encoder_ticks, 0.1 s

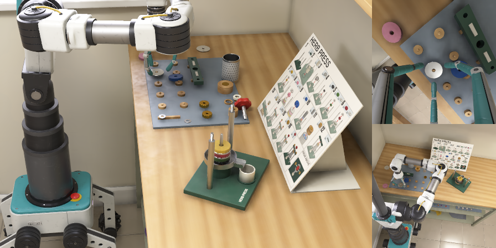R joints 101 23 -91 109 -86 89 -27, 408 34 36, 0 0 -100, 41 -91 0, 63, tips 0 -38 199, 33 19 200, -33 19 200. Torso joints 268. Base. Camera 272 -1814 1025, 11 83 -55, 99 -12 2
3194,2305,1007,3293,1069,3060,1736,63,0,-38,199,33,19,200,-33,19,200,268,0,0,2048

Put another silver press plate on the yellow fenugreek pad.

3181,2305,998,3295,1054,3051,1735,62,0,-37,199,31,18,200,-32,18,200,268,0,0,2048
